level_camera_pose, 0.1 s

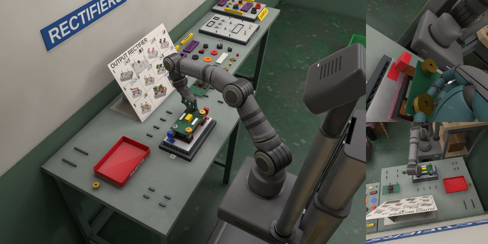R 26 930 1009, -6 100 7, 62 9 -78, 14, tips 14 20 91, 15 57 92, 6 36 62. Base. Camera 1032, 0 71 71, 100 0 0
R506732502494600507562509422014t500500500i500500500m500500500 B500500500

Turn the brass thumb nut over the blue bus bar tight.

R506732502496600508546509411014t499497500i500495500
